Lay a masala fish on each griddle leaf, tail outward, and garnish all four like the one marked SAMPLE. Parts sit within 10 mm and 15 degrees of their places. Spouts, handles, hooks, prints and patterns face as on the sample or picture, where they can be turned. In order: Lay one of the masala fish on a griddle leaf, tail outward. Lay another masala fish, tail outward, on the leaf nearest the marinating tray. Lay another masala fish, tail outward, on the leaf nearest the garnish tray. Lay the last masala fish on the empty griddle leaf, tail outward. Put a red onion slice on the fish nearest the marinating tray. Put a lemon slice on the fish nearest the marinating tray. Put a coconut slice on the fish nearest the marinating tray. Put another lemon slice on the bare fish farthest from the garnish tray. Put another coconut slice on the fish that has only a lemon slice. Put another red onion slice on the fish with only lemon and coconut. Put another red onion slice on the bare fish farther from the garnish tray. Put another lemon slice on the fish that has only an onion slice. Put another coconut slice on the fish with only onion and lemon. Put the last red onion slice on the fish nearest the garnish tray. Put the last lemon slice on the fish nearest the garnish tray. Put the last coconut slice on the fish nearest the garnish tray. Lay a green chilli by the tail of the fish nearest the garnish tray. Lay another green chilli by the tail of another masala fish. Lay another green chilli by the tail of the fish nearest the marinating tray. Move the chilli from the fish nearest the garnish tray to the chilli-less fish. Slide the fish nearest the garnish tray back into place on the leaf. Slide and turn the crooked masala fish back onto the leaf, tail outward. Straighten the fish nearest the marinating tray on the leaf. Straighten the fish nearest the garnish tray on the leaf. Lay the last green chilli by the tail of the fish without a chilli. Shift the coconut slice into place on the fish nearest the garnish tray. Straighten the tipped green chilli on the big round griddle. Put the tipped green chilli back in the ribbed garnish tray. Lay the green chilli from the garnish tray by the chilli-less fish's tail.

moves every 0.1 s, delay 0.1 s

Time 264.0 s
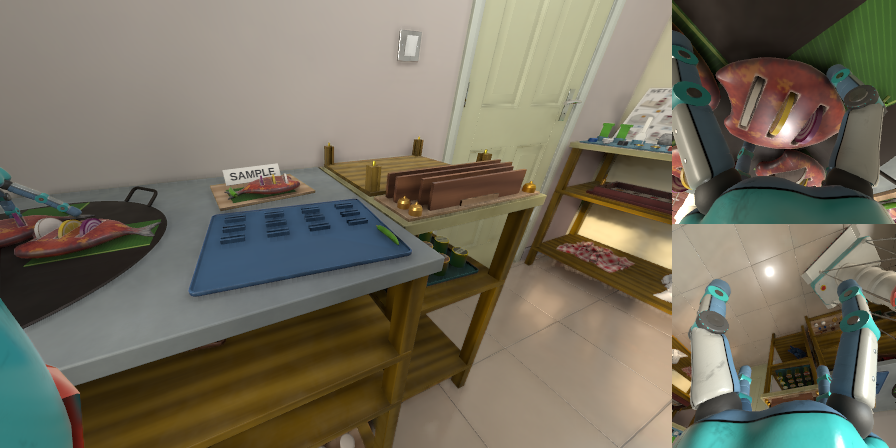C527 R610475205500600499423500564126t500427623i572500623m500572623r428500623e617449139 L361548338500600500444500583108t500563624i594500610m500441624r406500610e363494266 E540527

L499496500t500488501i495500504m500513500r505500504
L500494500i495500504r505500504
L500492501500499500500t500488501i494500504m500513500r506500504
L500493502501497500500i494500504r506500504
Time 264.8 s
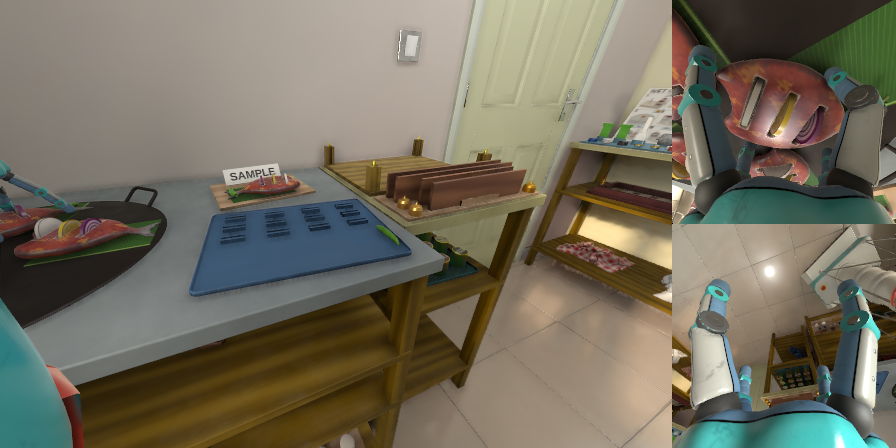C527 R610475205500600499423500564126t500427623i572500623m500572623r428500623e617449139 L360546342500600500430500571103t500559624i581500619m500443624r420500619e364494270 E540527

L495498514500475500500t500491501i496500502r505500502e505506516
L495498513500474500500i496500502r504500502
L496498511500474500500
L497497508500476500500
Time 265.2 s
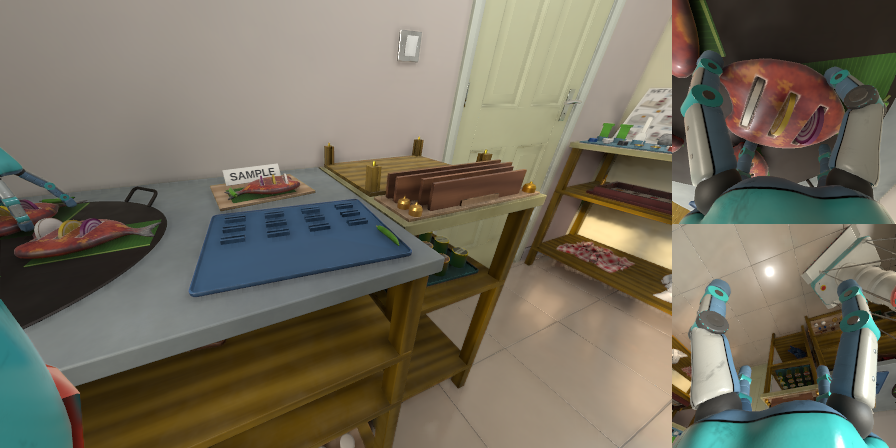C527 R610475205500600499423500564126t500427623i572500623m500572623r428500623e617449139 L358546347500600500410500544102t500559624i577500621m500444623r424500622e365495275 E540527

L499497506500480500500
L500498504500486500500
L499498501500491500500
L499498500
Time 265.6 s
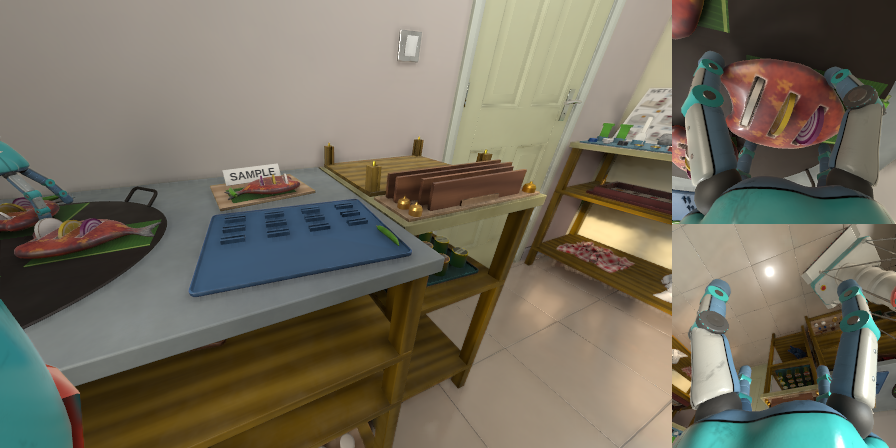C527 R610475205500600499423500564126t500427623i572500623m500572623r428500623e617449139 L357546350500600500401500516102t500559624i577500621m500444623r425500622e366496278 E540527

hold
hold
L501499500
L503501500
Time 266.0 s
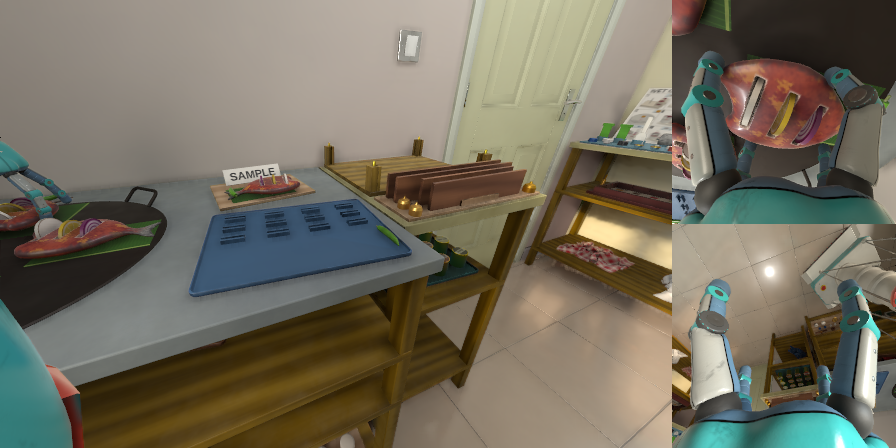C527 R610475205500600499423500564126t500427623i572500623m500572623r428500623e617449139 L357546350500600500401500516102t500559624i577500621m500444623r425500622e366496278 E540527

L504502500500501500500
L503502500
L501503500
L500504499
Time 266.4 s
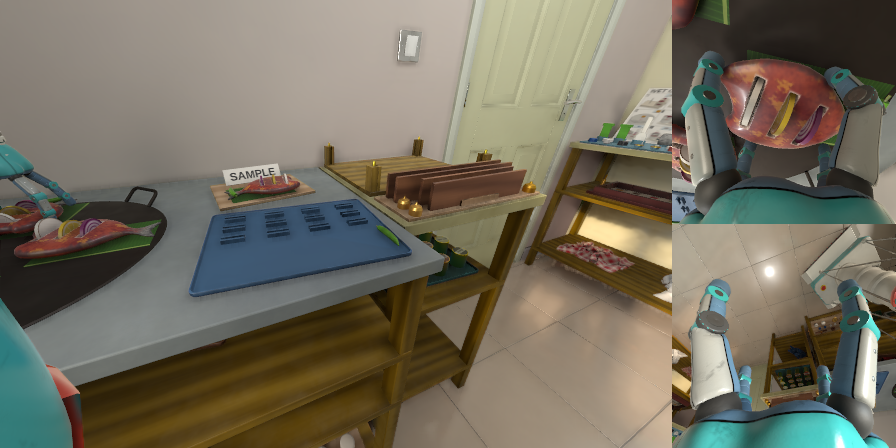C527 R610475205500600499423500564126t500427623i572500623m500572623r428500623e617449139 L358547350500600500401500517102t500559624i577500621m500444623r425500622e367497278 E540527

L500504499
L500502500
L500498500
hold
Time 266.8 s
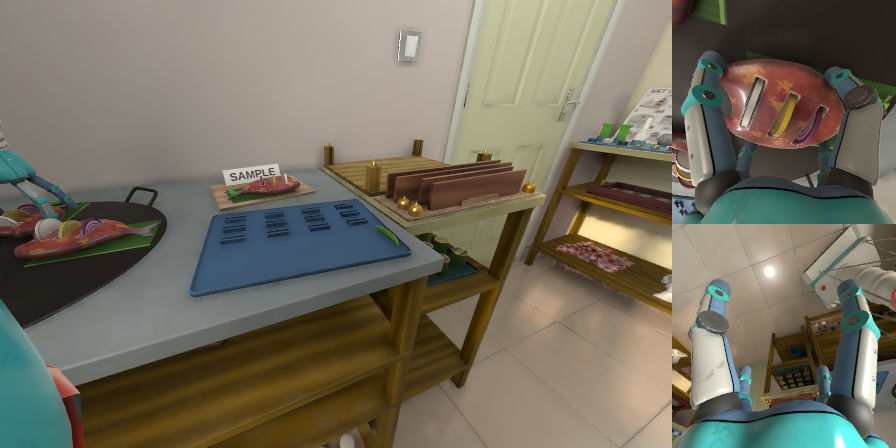C527 R610475205500600499423500564126t500427623i572500623m500572623r428500623e617449139 L358549350500600500401500517102t500559624i577500621m500444623r425500622e367498278 E540527

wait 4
L500498500t500493501m500511501
Lt500497500i499500500m500504500
Lt500501500i500500501m500499500
Lt500502500i500500501m500498500
Lt500503500i499500500m500497500
L500497500t500504501i499500500m500497500
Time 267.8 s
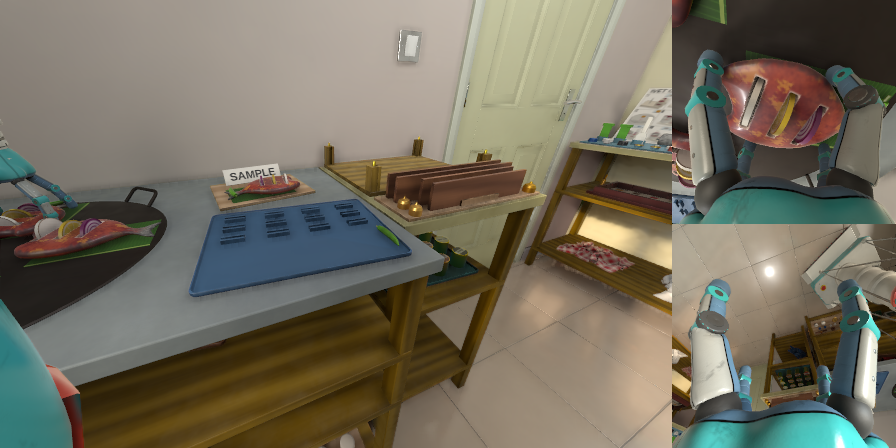C527 R610475205500600499423500564126t500427623i572500623m500572623r428500623e617449139 L359549350500600500401500517107t500562624i578500621m500441623r425500622e367498278 E540527

L500490500t500508501i506500497m500488500r491500496
L500481499500501500500t500508500i510500495m500488500r487500493
L499473497500505500500t500504499i514500492m500492500r487500492
L497470493500510500500r492500494
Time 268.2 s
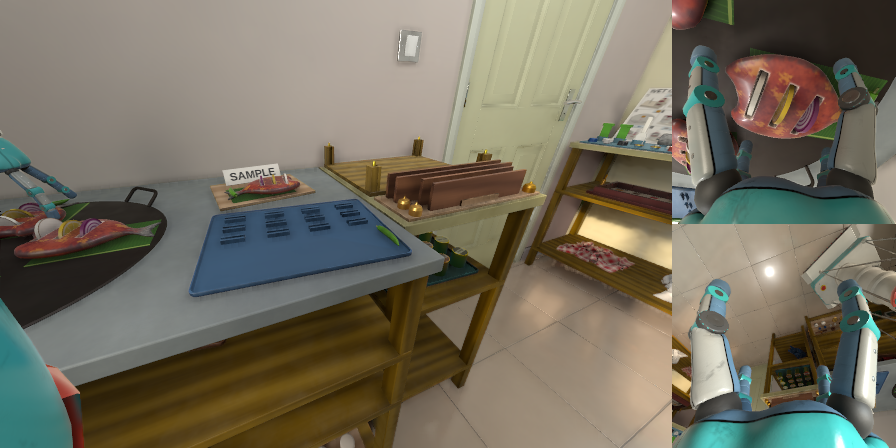C527 R610475205500600499423500564126t500427623i572500623m500572623r428500623e617449139 L359543350500600500402500519126t500570624i584500618m500429623r416500618e366496278 E540527

L492478481500520500500m500501500r492500494
L487489470500530500500i503500497r492500494
L485496465500535500500i503500497
L485498464500536500500i504500497
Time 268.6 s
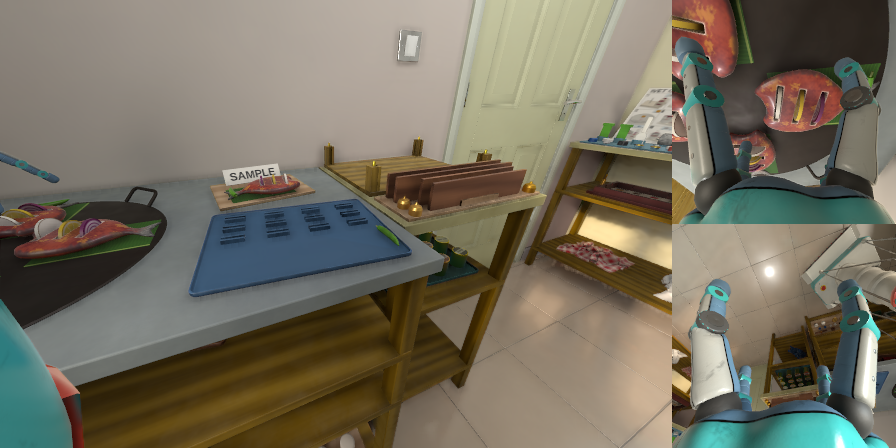C527 R610475205500600499423500564126t500427623i572500623m500572623r428500623e617449139 L354535340500600500414500551126t500570624i590500614m500430623r406500610e363490271 E540527

L484499464500536500500i503500497
L484499464500535500500e498496467
L485500465500535500500i503500497e502506468
L485500466500535500500i504500497e504509471
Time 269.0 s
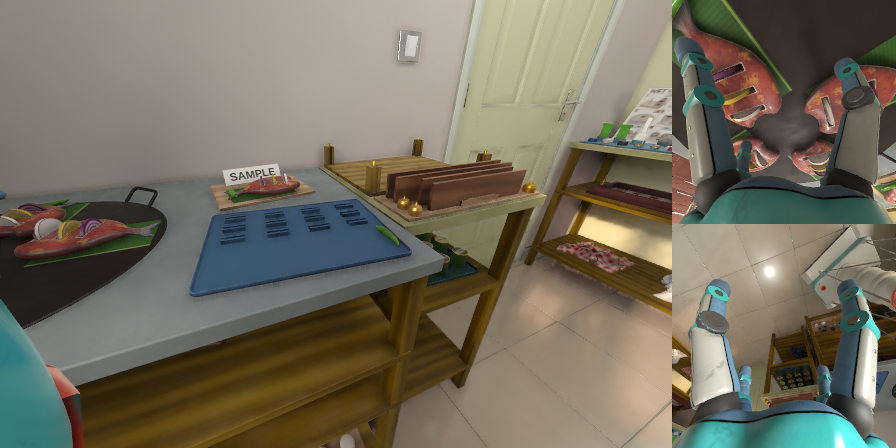C527 R610475205500600499423500564126t500427623i572500623m500572623r428500623e617449139 L347535322500600501459500591126t500570624i590500614m500430623r404500609e361489252 E540527

L487502469499531501500e504505474
L490504475500526501500i503500497e504505480
L493506484500519500500i503500497e505511487
L496507492500512500500i503500497e503509496
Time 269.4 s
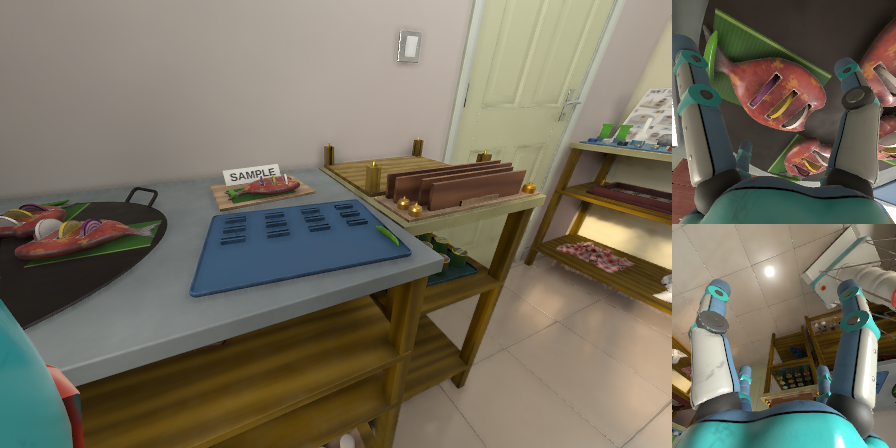C527 R610475205500600499423500564126t500427623i572500623m500572623r428500623e617449139 L342537312500600501495499600126t500570624i592500612m500430623r404500609e363491244 E540527

Le501504500
L500500499
L500499499500500500500
hold
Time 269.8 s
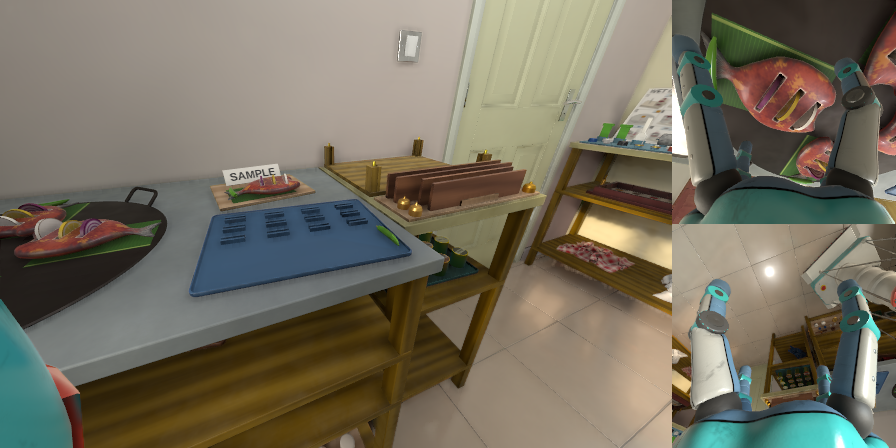C527 R610475205500600499423500564126t500427623i572500623m500572623r428500623e617449139 L342538311500600501503499600126t500570624i592500612m500430623r404500609e364494242 E540527

L500500500i502500498
L500503500
L500508499
L500514499i505500496
L500517500
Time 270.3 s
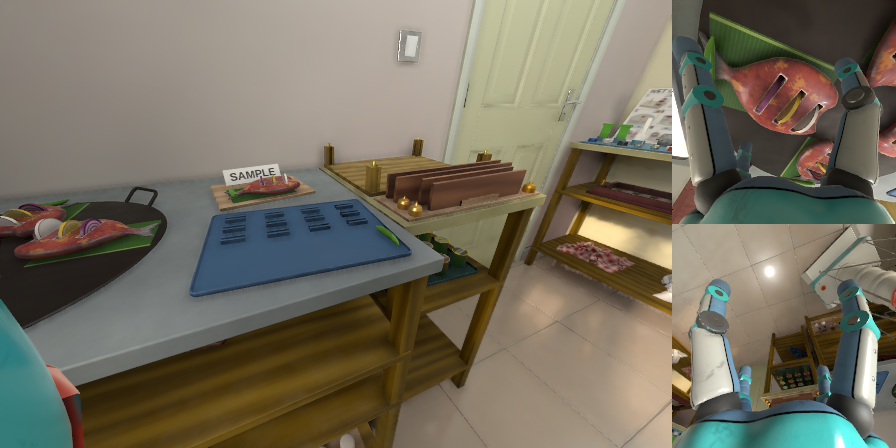C527 R610475205500600499423500564126t500427623i572500623m500572623r428500623e617449139 L342540310500600500503500600126t500570624i591500613m500430623r404500609e364494242 E540527

L500516501
L500514500499500500500
L500508499
L500502500
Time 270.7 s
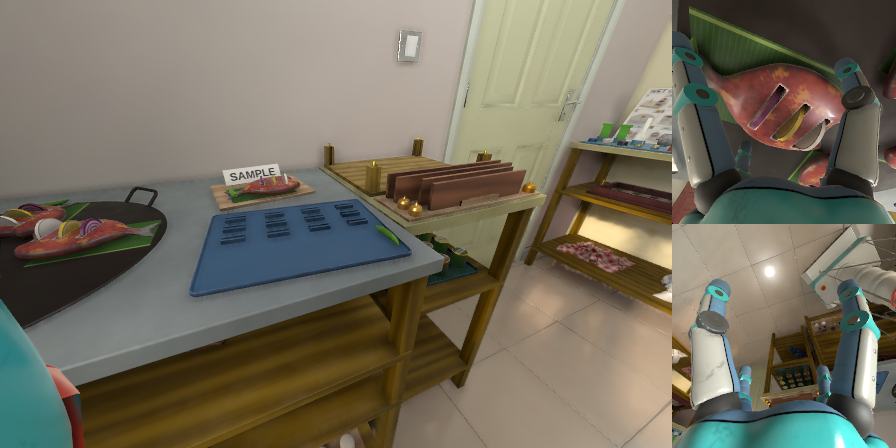C527 R610475205500600499423500564126t500427623i572500623m500572623r428500623e617449139 L342548310500600500503500600126t500570624i596500609m500430623r404500609e365497242 E540527

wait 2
Lt500496500m500504500
L500499500t500488500m500511500
Lm500511500
Lt500491499m500511499
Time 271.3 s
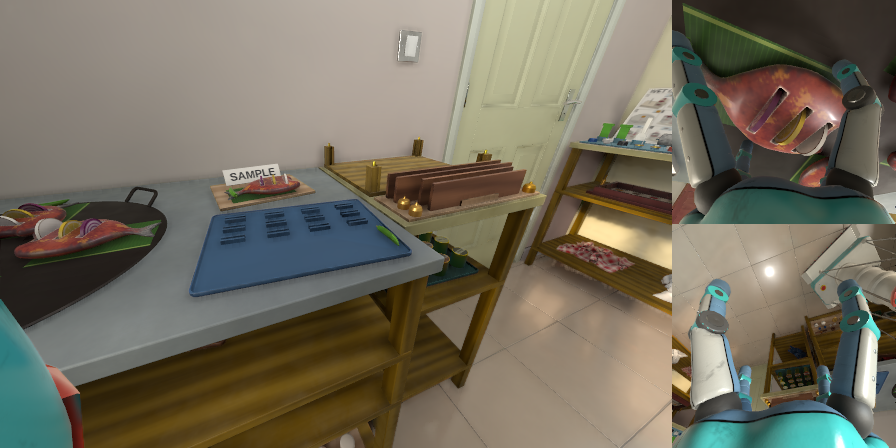C527 R610475205500600499423500564126t500427623i572500623m500572623r428500623e617449139 L342549310500600500503500600118t500565624i596500609m500434624r404500609e365498242 E540527

Lt500503500m500506500
Lt500503501m500504501
L500499500501500500500t500497502i498500502m500509502r502500502
Lt500492502i494500505m500512502r506500505
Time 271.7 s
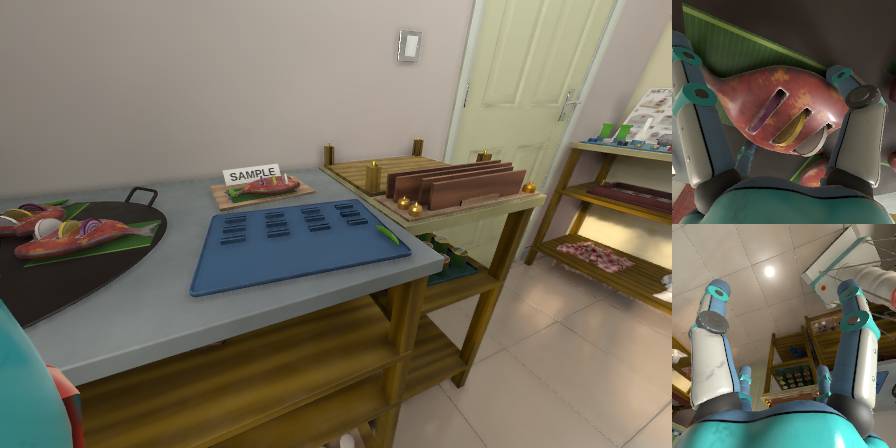C527 R610475205500600499423500564126t500427623i572500623m500572623r428500623e617449139 L342549310500600500503500600108t500562624i596500609m500442623r404500609e365498242 E540527

L500497500i493500506r507500505
L500496500t500489500i494500505m500515500r506500505
L500496500i494500504r505500504
L500496500i495500503r506500504
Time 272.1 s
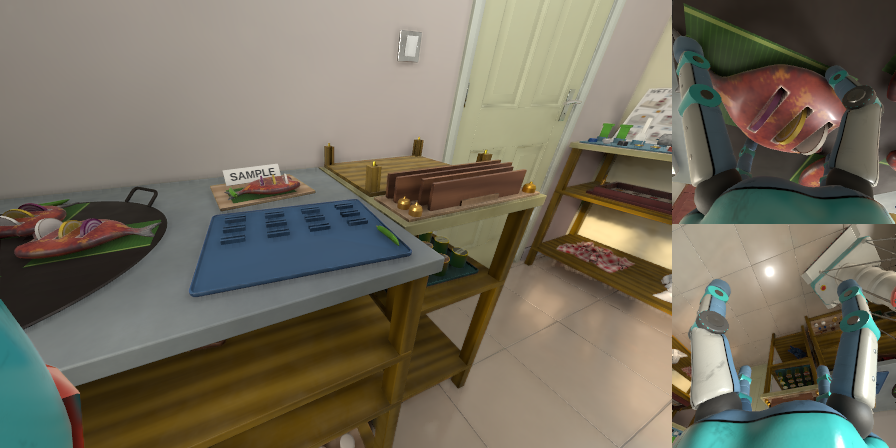C527 R610475205500600499423500564126t500427623i572500623m500572623r428500623e617449139 L342548310500600500503500600103t500560624i589500614m500444624r411500614e365497242 E540527

L501496501500498500500m500514500r505500503
L502496503500496500500i495500503
L502496504500495500500i494500503r504500502
L502497503500495500500i494500503m500514500r505500503
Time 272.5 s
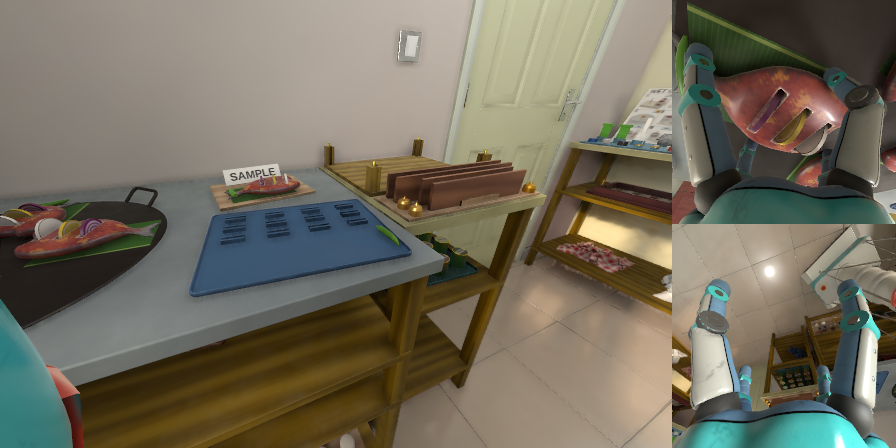C527 R610475205500600499423500564126t500427623i572500623m500572623r428500623e617449139 L342547311500600500500500600101t500559624i585500617m500445624r416500618e365497242 E540527

L501497502t500491500i495500503m500516499r505500503
Lt500489500i495500502r504500502
hold
hold
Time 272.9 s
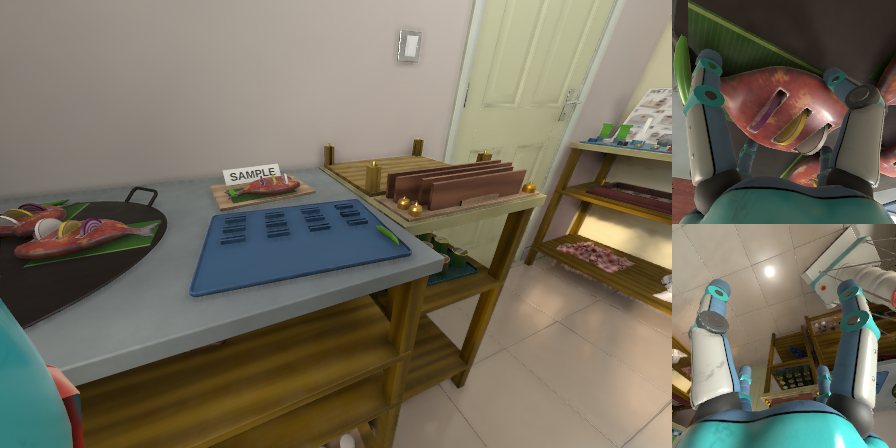C527 R610475205500600499423500564126t500427623i572500623m500572623r428500623e617449139 L343547312500600500495500600099t500558623i578500621m500446624r420500620e365497243 E540527

Lr503500501
L500500500
L500502500
L500504499r504500502
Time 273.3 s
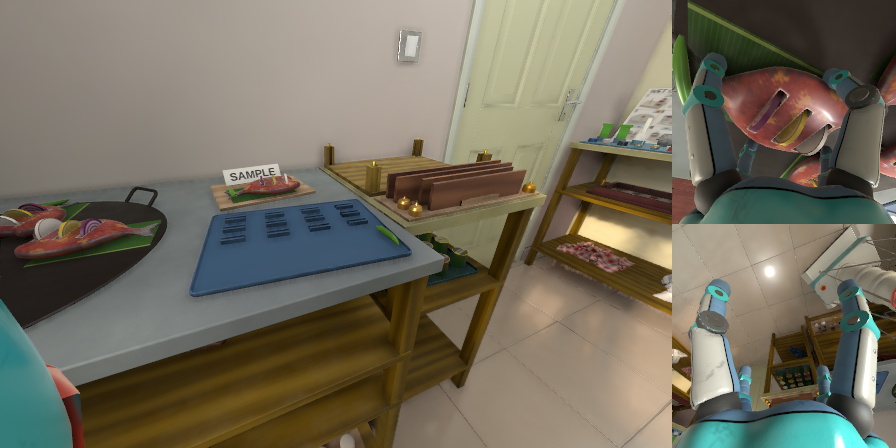C527 R610475205500600499423500564126t500427623i572500623m500572623r428500623e617449139 L343547312500600500495500600099t500558623i575500622m500446624r421500620e365497243 E540527

L500504499
L500502500
hold
L500498500
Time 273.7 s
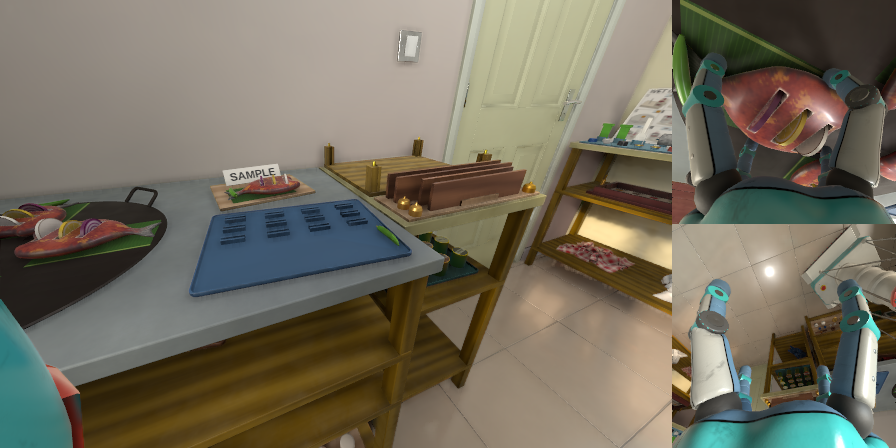C527 R610475205500600499423500564126t500427623i572500623m500572623r428500623e617449139 L343549312500600500495500600099t500558623i575500622m500446623r421500620e365498243 E540527

hold
hold
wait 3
Lt500495500m500508500r502500501
L500498500499500500500t500499500m500500501r501500500
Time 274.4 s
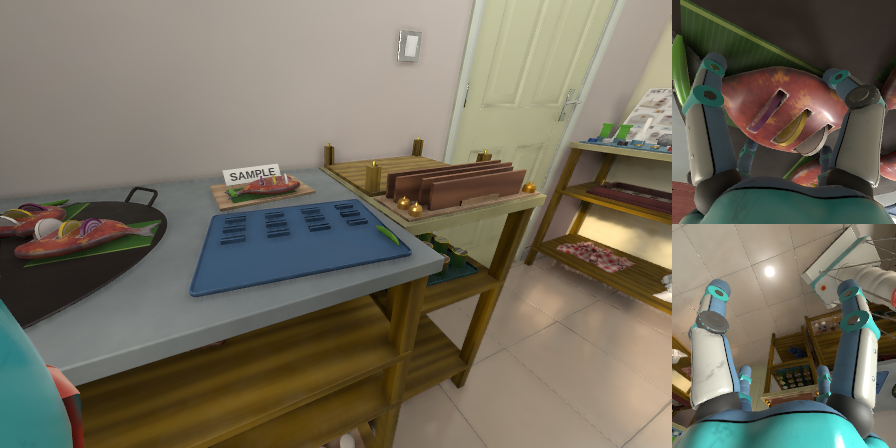C527 R610475205500600499423500564126t500427623i572500623m500572623r428500623e617449139 L343549312500600500495500600099t500558623i575500622m500446623r421500620e365498243 E540527

Lt500502500m500499500r501500500
Lt500503500m500498500r501500500
L500498500t500504501m500497500r500500501
L500497500t500509501i506500497m500488500r495500498
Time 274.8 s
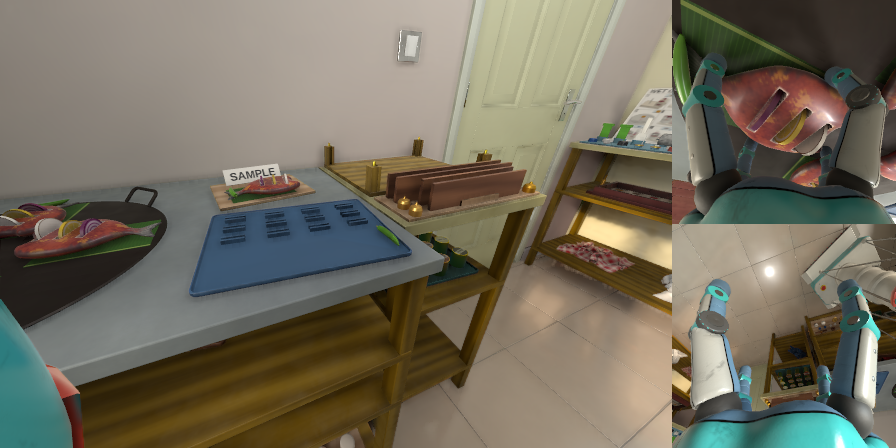C527 R610475205500600499423500564126t500427623i572500623m500572623r428500623e617449139 L343548312500600499495501600104t500561623i575500622m500444624r421500620e365498244 E540527

L500490500t500509501i511500494r491500495
L500481500t500505499i515500491r489500493
L503473502500499500500t500500499i512500492r490500493
L509469504500497500500i508500495r492500493
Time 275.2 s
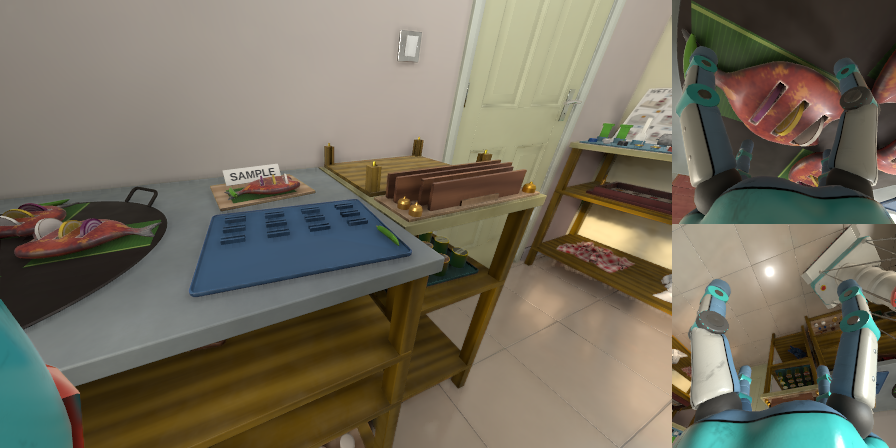C527 R610475205500600499423500564126t500427623i572500623m500572623r428500623e617449139 L343544312500600499496501600124t500570624i584500617m500432624r413500616e364496244 E540527

L524477512500495499500i505500496
L539489519500493500500i504500497
L545496522500492500500i504500497r496500496e501511518
L546498523500492500500i503500498
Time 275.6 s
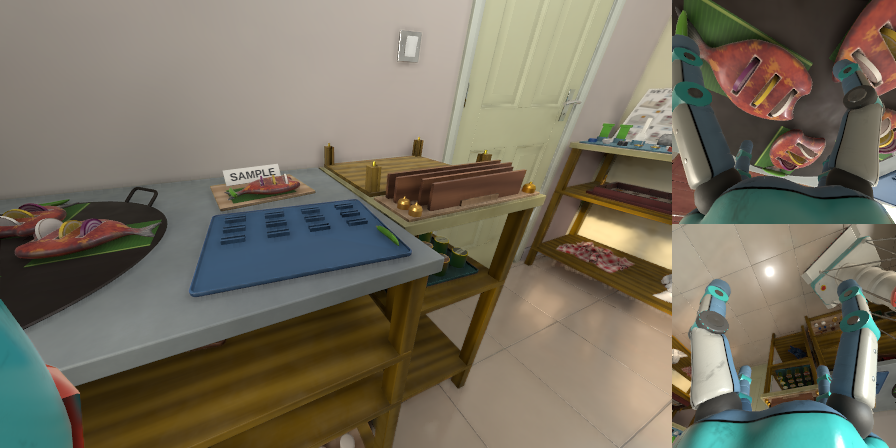C527 R610475205500600499423500564126t500427623i572500623m500572623r428500623e617449139 L356535318500600500487500599123t500568623i593500611m500431624r409500613e363495249 E540527

L546499522500492500500i502500498
L546499522500492499500i501500499
L546499523500492499500e499495528
L545499522500493500500e500492532
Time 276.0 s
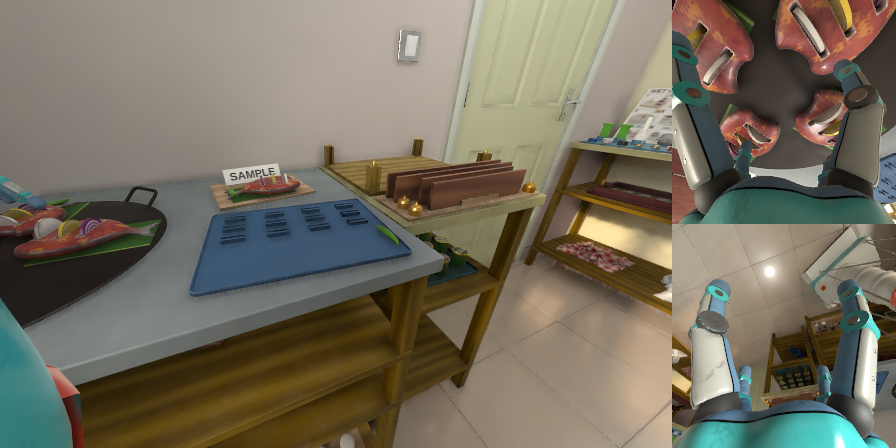C527 R610475205500600499423500564126t500427623i572500623m500572623r428500623e617449139 L373535327500600500476500597123t500568623i595500609m500431624r408500612e364497257 E540527

L540501519500493500500e501494529
L534503517500494499500e500490524
L523505511500496499500e500491516
L512507506500497500500
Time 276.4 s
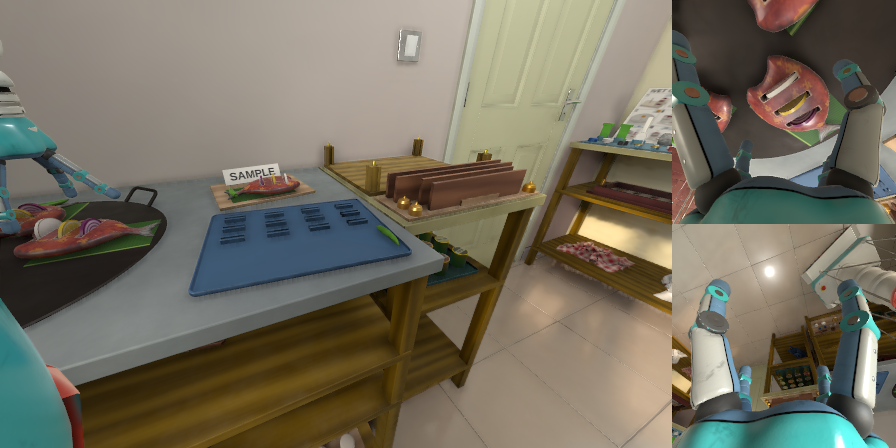C527 R610475205500600499423500564126t500427623i572500623m500572623r428500623e617449139 L391536335500600499466501594123t500568623i596500608m500431624r408500612e363493270 E540527

L505504502
hold
hold
hold
L500505497501498500500
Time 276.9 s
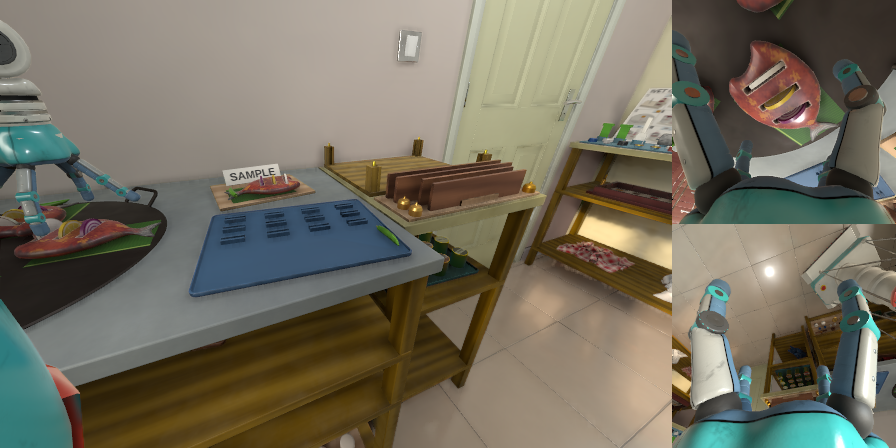C527 R610475205500600499423500564126t500427623i572500623m500572623r428500623e617449139 L395538337500600499464501593123t500568623i596500608m500431624r408500612e364492273 E540527

L500511495501496500500
L500515497500497500500
L499518499
L499517500
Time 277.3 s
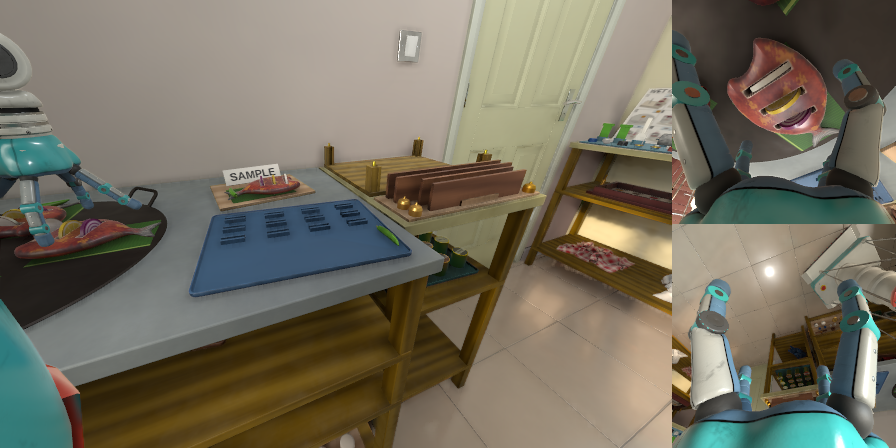C527 R610475205500600499423500564126t500427623i572500623m500572623r428500623e617449139 L395543336500600500460500592123t500568623i596500608m500431624r408500612e364495271 E540527

L500513500
L500507500
hold
hold
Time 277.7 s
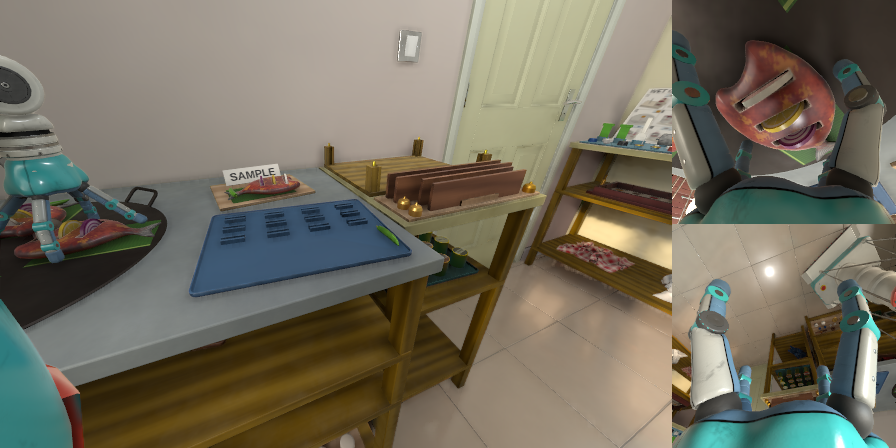C527 R610475205500600499423500564126t500427623i572500623m500572623r428500623e617449139 L395548336500600500460500592123t500568623i596500608m500431624r408500612e365497271 E540527

hold
L500500499t500492500m500508500
Lt500488500m500511500
Lt500489500m500511500
Lt500493500m500510500
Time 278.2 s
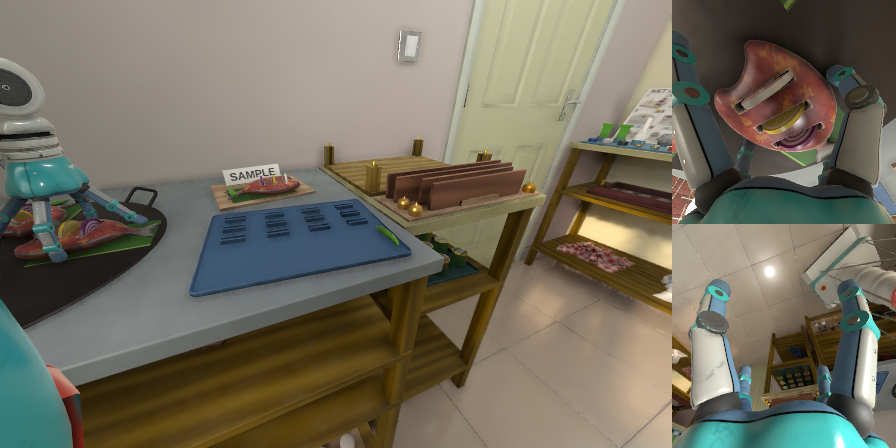C527 R610475205500600499423500564126t500427623i572500623m500572623r428500623e617449139 L395549336500600500460500592107t500560623i596500608m500440624r408500612e365497270 E540527

Lt500504500m500501500
Lt500500501i497500502m500507501r497500498
Lt500495502i495500504m500512502r501500500
Li495500504m500512501r503500503
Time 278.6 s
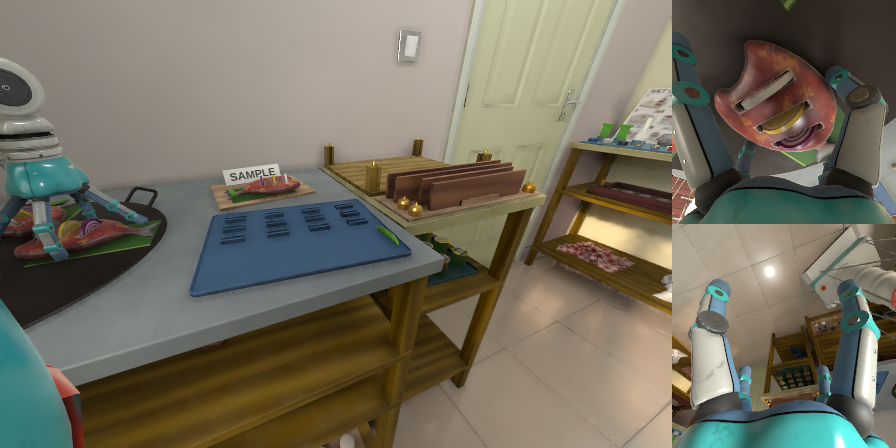C527 R610475205500600499423500564126t500427623i572500623m500572623r428500623e617449139 L395549336500600500460500592104t500560624i595500609m500443624r407500612e365497270 E540527

L500497500t500489500i495500504m500515500r505500504
L500496500i495500504r505500504
L501496499i495500504r506500504
Lt500490500i494500504r504500503
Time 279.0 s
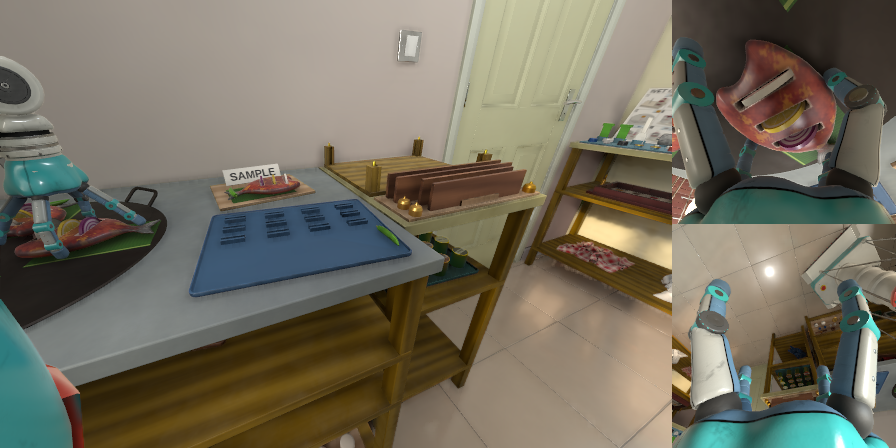C527 R610475205500600499423500564126t500427623i572500623m500572623r428500623e617449139 L395548336500600500460500592099t500558624i589500614m500446624r412500615e365497270 E540527

L502498499i494500504r503500502
L503499499i494500503r503500502
L502500499i494500503m500514500r501500501
L501501499i494500503r501500501
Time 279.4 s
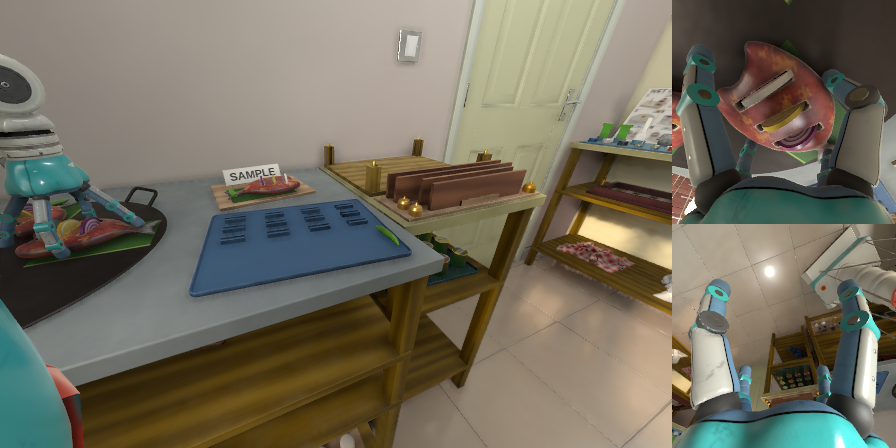C527 R610475205500600499423500564126t500427623i572500623m500572623r428500623e617449139 L396548335500600500460500592097t500557623i583500618m500446624r416500618e365497270 E540527

hold
L500499500i497500502r499500500
Li497500502
hold
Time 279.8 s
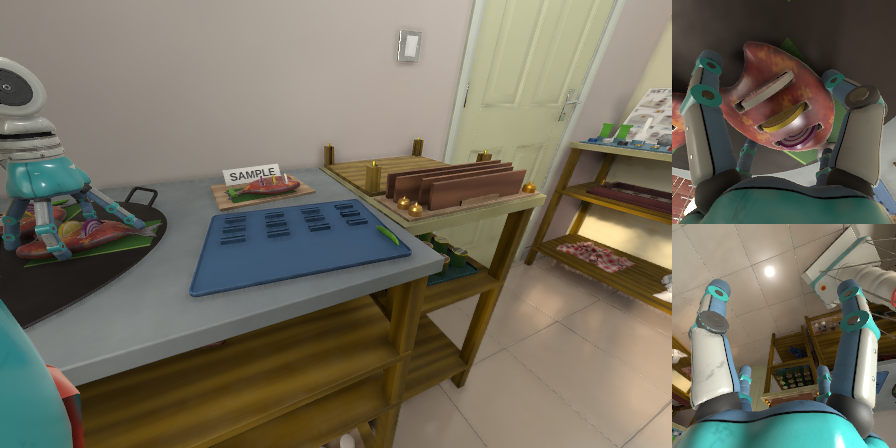C527 R610475205500600499423500564126t500427623i572500623m500572623r428500623e617449139 L396549335500600500460500592097t500556623i578500621m500446624r416500618e365497270 E540527

Li498500501r501500500
hold
Lt500494501m500510500r502500501
Lt500498500m500503500r499500500
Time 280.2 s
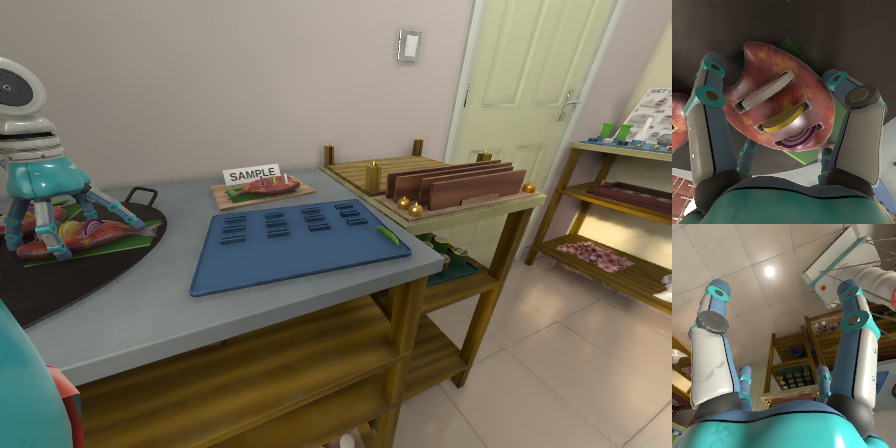C527 R610475205500600499423500564126t500427623i572500623m500572623r428500623e617449139 L396549335500600500460500592097t500557623i576500622m500447624r417500619e365497270 E540527

L499498500500501500500t500501500i501500500m500499500
Lt500502500m500497500
L500498500t500503500m500497500
Lt500504500m500496500
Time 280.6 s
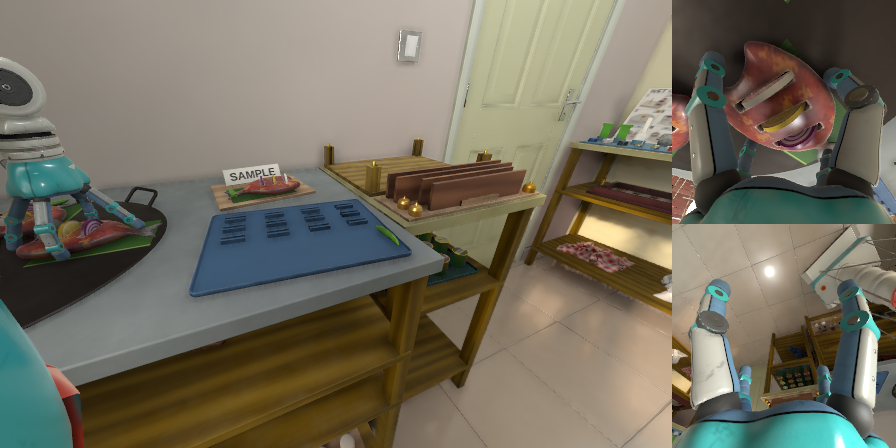C527 R610475205500600499423500564126t500427623i572500623m500572623r428500623e617449139 L396549335500600500461500592102t500559623i577500622m500444624r416500618e365497270 E540527

L500497499t500509500i509500495m500488500r494500496
L500490499t500507500i511500493r493500495
L500483499i511500493m500492499r494500496
L500480500i511500493r492500493
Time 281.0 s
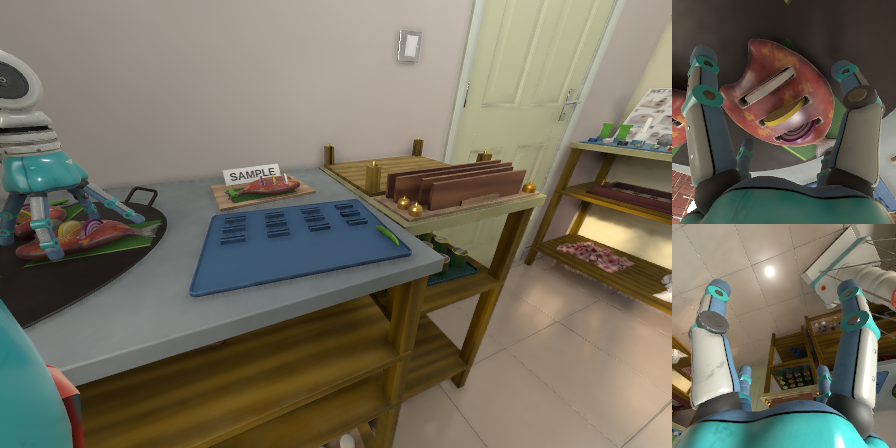C527 R610475205500600499423500564126t500427623i572500623m500572623r428500623e617449139 L396546335500600500461500592121t500567623i584500617m500433624r412500615e364496270 E540527

L500480500i509500493
L500481500i508500494
L500484500r496500497
L500491500
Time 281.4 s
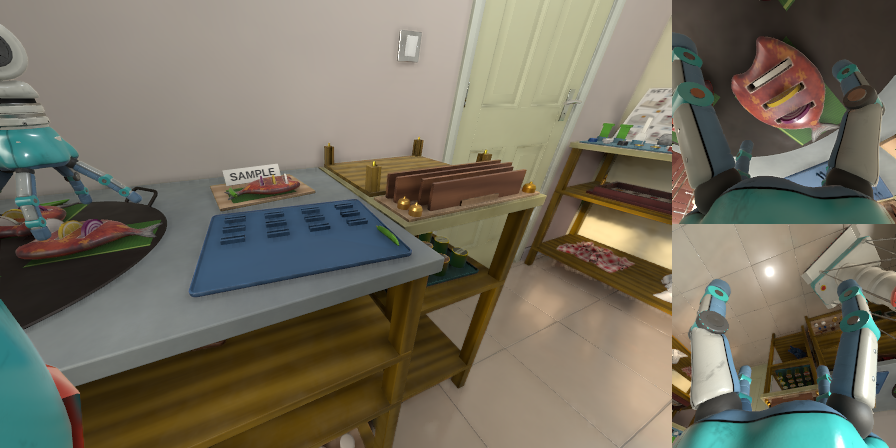C527 R610475205500600499423500564126t500427623i572500623m500572623r428500623e617449139 L396537335500600500461500592122t500568624i596500609m500432623r405500609e364493272 E540527

Lt500501500
hold
hold
hold
